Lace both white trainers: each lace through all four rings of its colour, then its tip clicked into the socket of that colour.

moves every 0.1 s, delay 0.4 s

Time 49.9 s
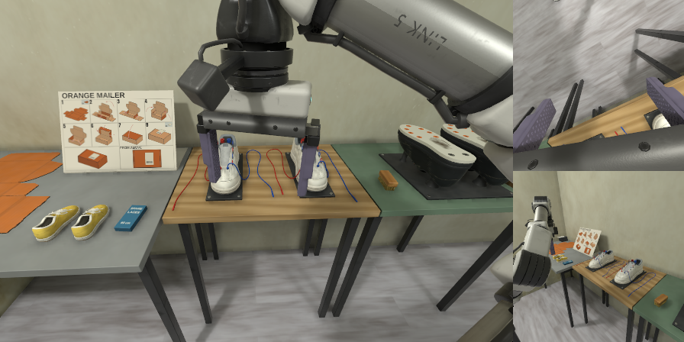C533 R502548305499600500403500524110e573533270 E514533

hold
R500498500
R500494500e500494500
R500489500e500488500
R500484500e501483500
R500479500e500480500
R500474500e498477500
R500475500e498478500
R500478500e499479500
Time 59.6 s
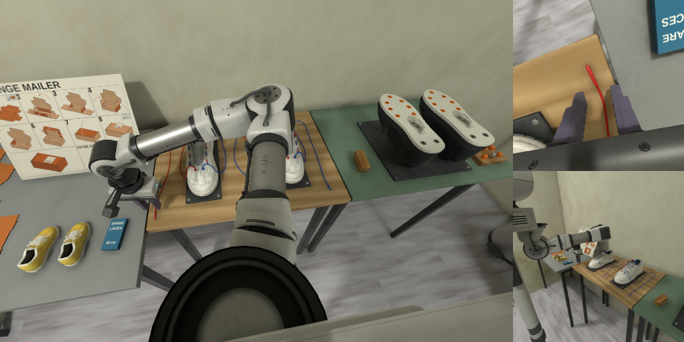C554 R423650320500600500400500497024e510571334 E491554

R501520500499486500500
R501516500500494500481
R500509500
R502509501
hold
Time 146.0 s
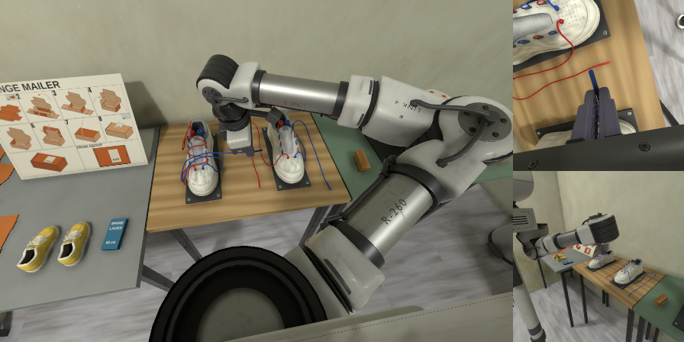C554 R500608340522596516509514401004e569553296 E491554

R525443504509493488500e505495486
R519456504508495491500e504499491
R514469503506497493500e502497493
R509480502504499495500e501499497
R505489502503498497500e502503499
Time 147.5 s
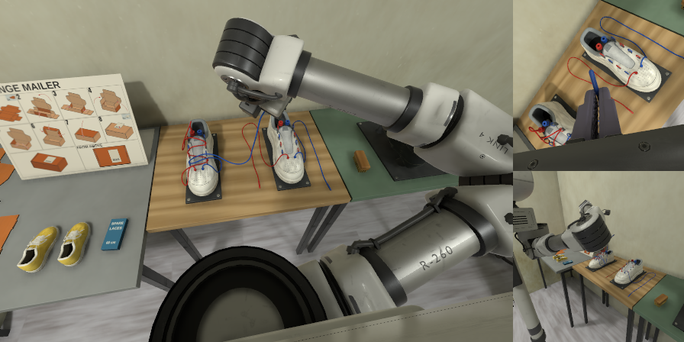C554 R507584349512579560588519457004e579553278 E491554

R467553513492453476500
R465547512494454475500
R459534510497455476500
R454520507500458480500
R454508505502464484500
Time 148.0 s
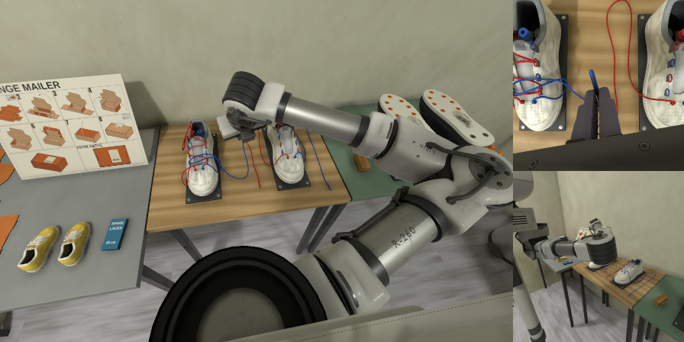C554 R489613356489589545589488545004e577568288 E491554

R457502504502471488500
R463499503502479492500
R470499502501486495500
R483499501501492497500
R494499501
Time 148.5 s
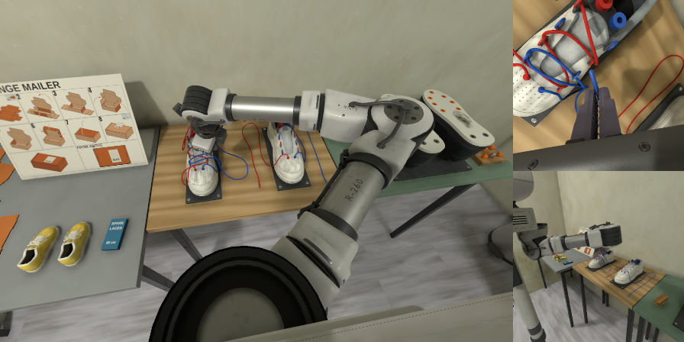C554 R467626360494593537526466590004e558563311 E491554

hold
hold
hold
hold
R501505501499502497500
R502510502499503494500
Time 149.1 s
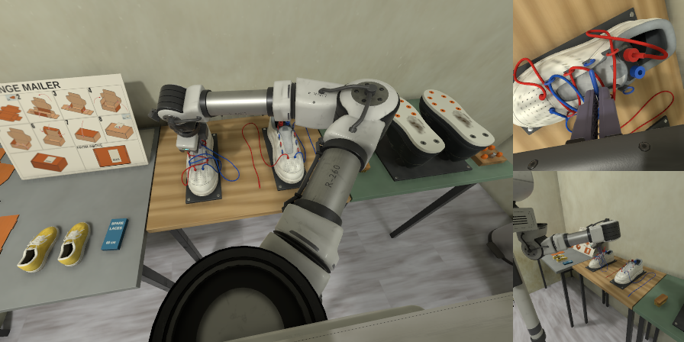C554 R457626361494593537506463593004e547561319 E491554

R500510503499503492500
R500508503500503492500
R498504502500501494500
R497501502500499498500
R493500501500496501500
R490501501501494503500
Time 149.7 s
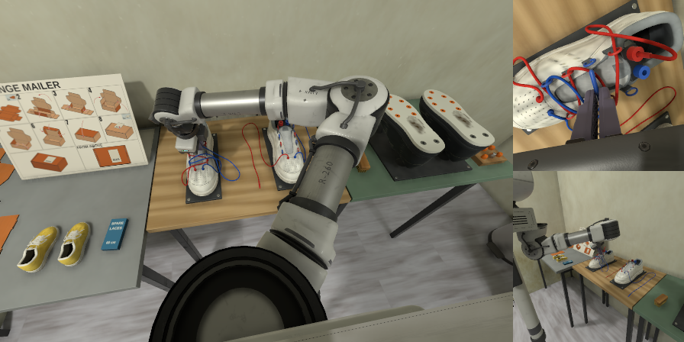C554 R457629362502593536507464593004e543560321 E491554

R488501501501493505500
R488500502500493506500
R491500501500495505500
R495501500500497504510
R498501500500499503506
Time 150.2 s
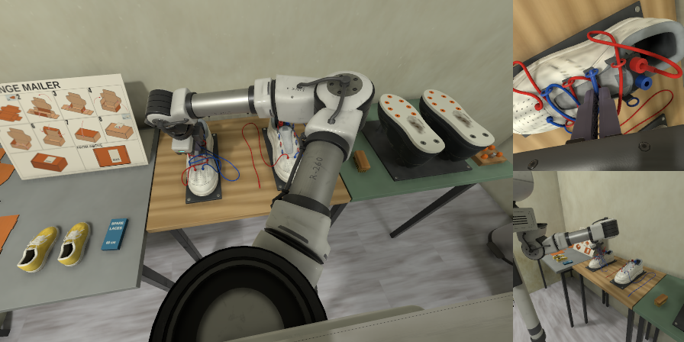C554 R454631363503593537502463593004e539560323 E491554

R498500500
hold
R498501497
R498496495
R498490494500499501503
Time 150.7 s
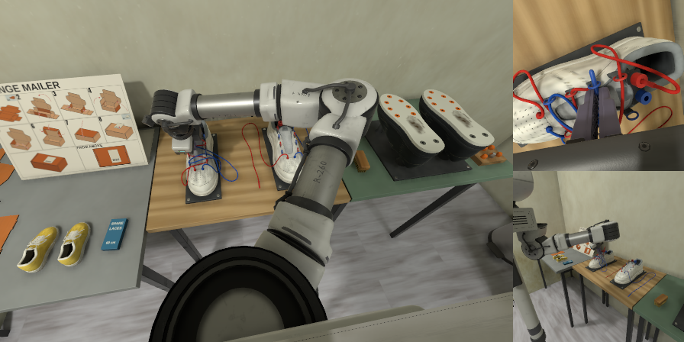C554 R451631364493593537498463593005e542562323 E491554

R497490495e501499499
R496494498
hold
hold
hold
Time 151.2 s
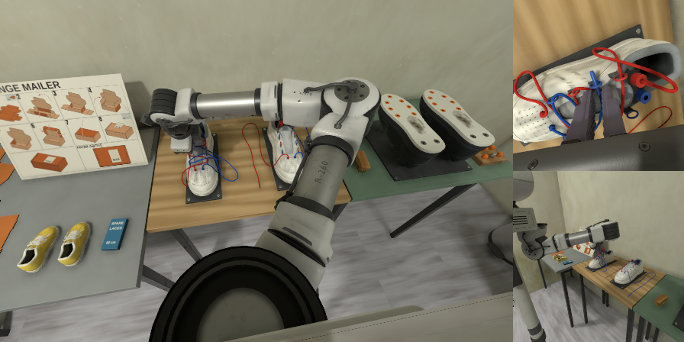C554 R451629362493593537498463593010e542561322 E491554

R500500500
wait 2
R489500498501497489500
R480501497502495478500
R481506500502498478500
R491512504502502485500
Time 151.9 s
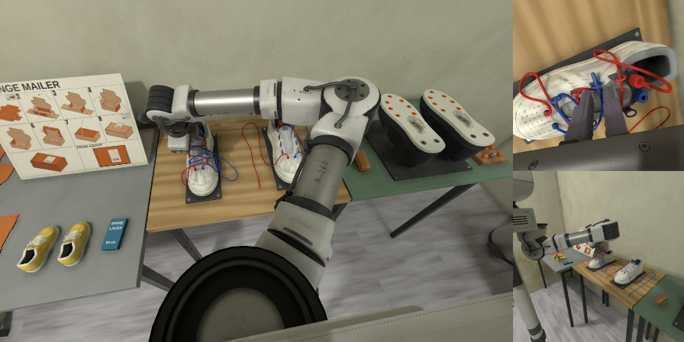C554 R450627362492593537498463593013e542561322 E491554

R500513506502503492500
R502510504
R502505502
R501502501500499500487
hold
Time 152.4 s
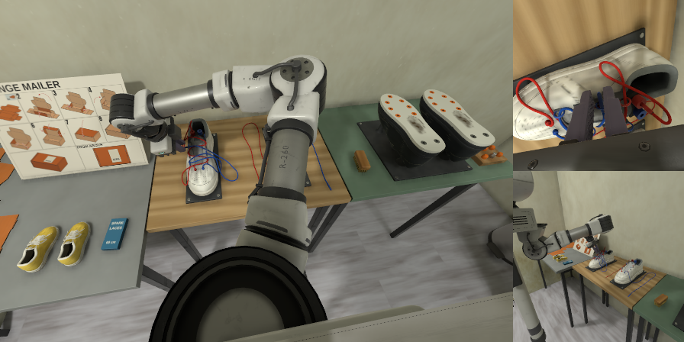C554 R443631363518590540485463592013e521556329 E491554

hold
hold
hold
hold
hold
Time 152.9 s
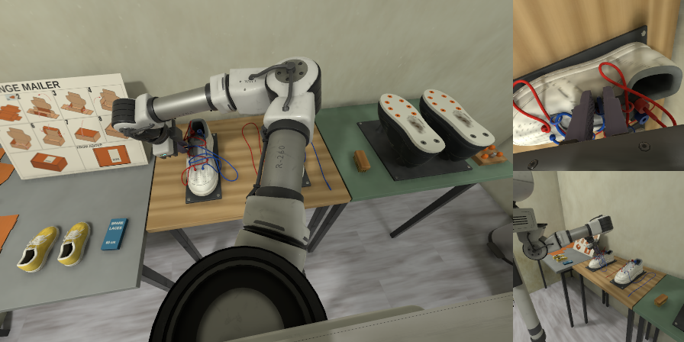C554 R444633363519590540484463591013e519557330 E491554

hold
R491498497497497508500
R481497493494493515500
R475500485490490515500
R473505476488488510500
R477511465487488503500
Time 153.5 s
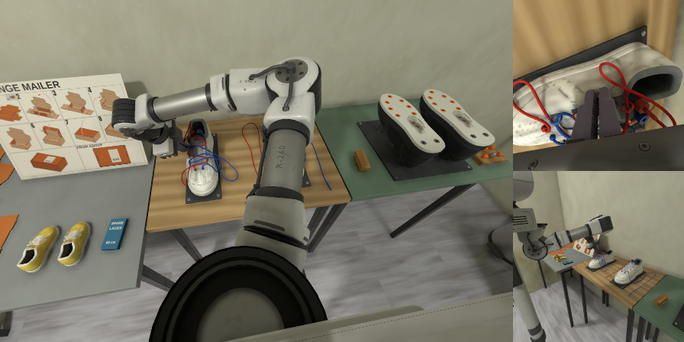C554 R444633363518590540484463591004e519557330 E491554

R485516457487491498500
R495520454489495497500
R502521453491498498500
R505521453491499499500
R506522454491500499500
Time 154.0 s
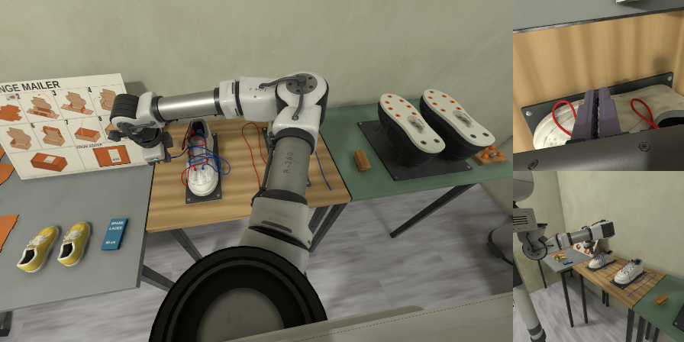C554 R431635351496597522473478594004e523563330 E491554

R505523458492501498500
R502523467493500498500e495520502
R497519490495500499500e495517502
R493515512
R493513518
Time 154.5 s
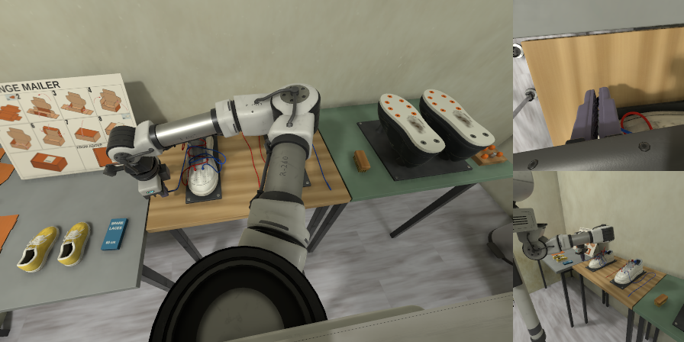C554 R433646326499600505469494595004e522570331 E491554

R495514512500500500514
R497508507
hold
R500502501
hold
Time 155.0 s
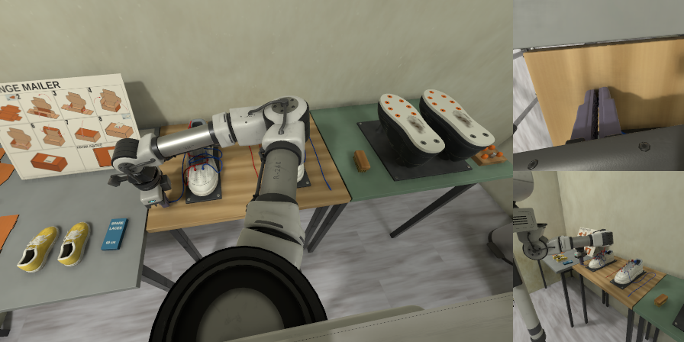C554 R431655325500600499470501595004e519577332 E491554

hold
R502501498
R505497499
R510493502
R516493507
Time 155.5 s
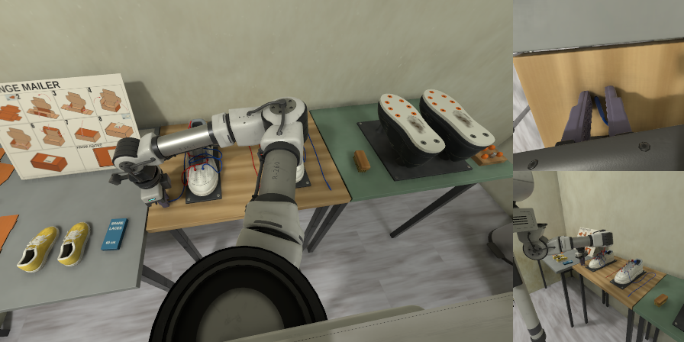C554 R430656327500600500470500595018e518578332 E491554

R519497510
R513500508
R505500503
hold
hold
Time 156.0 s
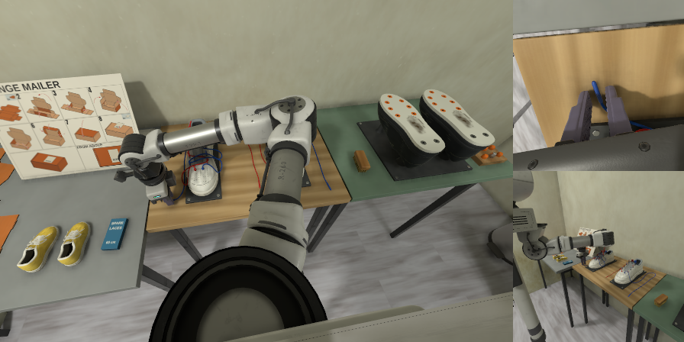C554 R435654328500600500470500595018e522576332 E491554

R500500499500493500500
R501501498500487500500
R501506498500490500500
R500510499500496500482
R500508500
R500504500
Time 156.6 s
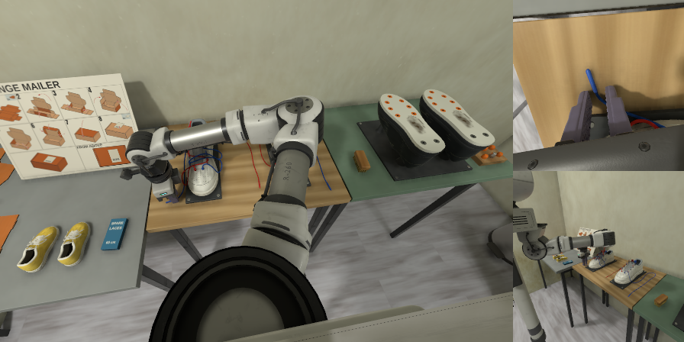C554 R437654329500600500466500594018e525576331 E491554

hold
R499504502501501500500
hold
hold
hold
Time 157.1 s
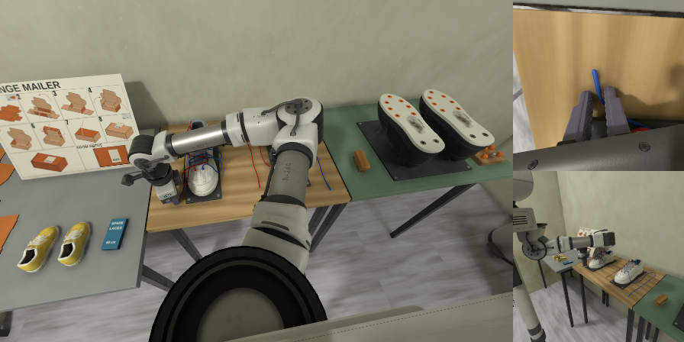C553 R437656329500600499457501590008e525577331 E491554

hold
R494485500
R489465500501501502500
R483446501501505506500
R480436504501508510500
R477432506502510515500e510481495
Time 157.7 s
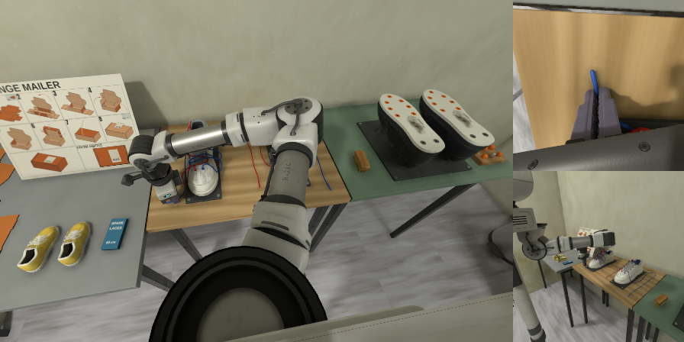C554 R437655329500600499458501591004e525576331 E491554

R475431507503512518500e512484494
R475430508504512519500e510484494
R475429508505511519500e507484495
R474429509506511520500
R474431509507510521500
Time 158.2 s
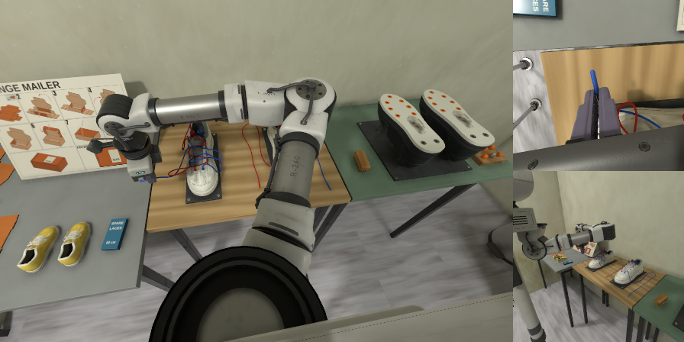C554 R427625331483599504470491595004e527566329 E491554

R478439508507508519500
R482450506506507516500
R488467504504505511500
R494483503502504506500
R501502506500514503500
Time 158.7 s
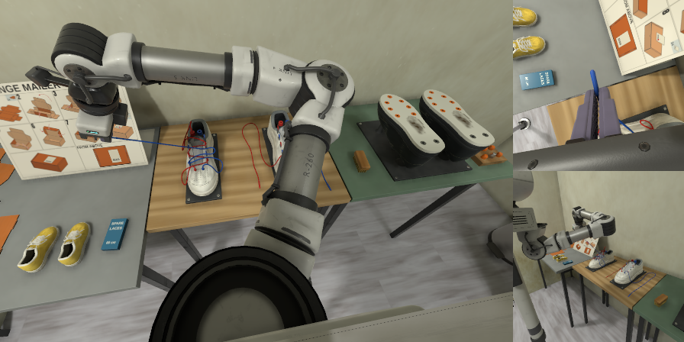C554 R414588335453586520495475597004e530557327 E491554

R506518509499526503500
R510530512497538503500e491487499
R514537515494547504500
R515539516491550506500
R515539517490551508500
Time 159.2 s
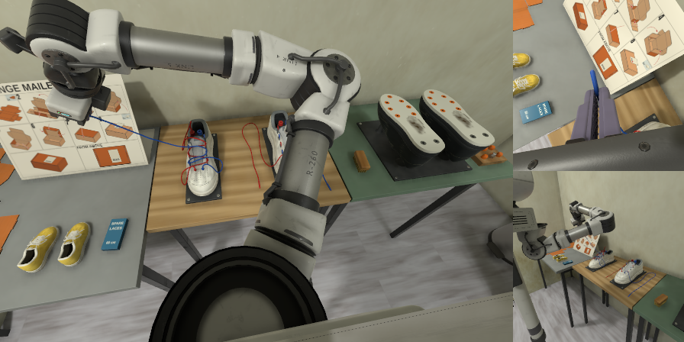C554 R411578338446577534518471594004e530552325 E491554

R515539516488550510500
R515540516487549512500
R515540516485547515500
R516540516485546518500
R519538516486546520500
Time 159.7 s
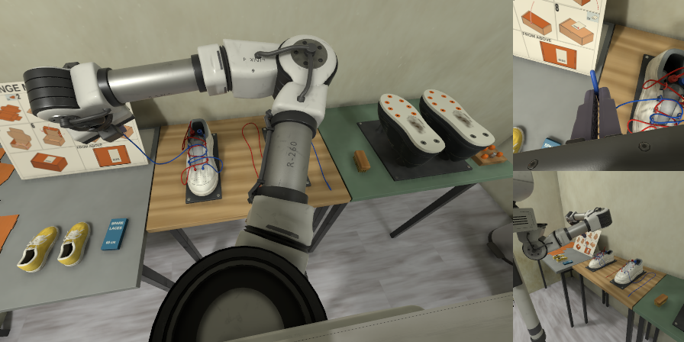C554 R418598346479581555586488550004e521548327 E491554

R523534517488545521500
R531524519492543521500
R538514520495540519500
R540506518497534514500
R538502516499527510500
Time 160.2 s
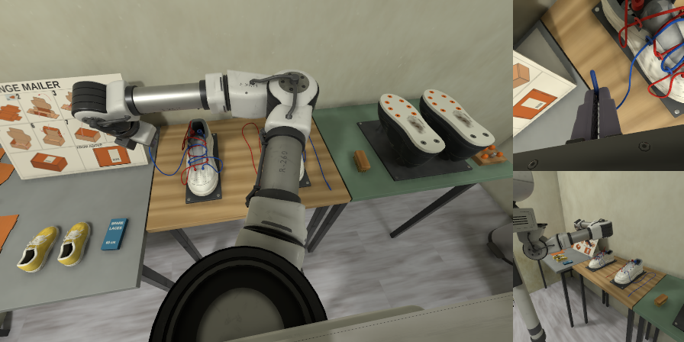C554 R427619355496591540592520466004e518563331 E491554

R532499514500519507500
R526498511500513504500
R515499506500507502500
R505500502
hold
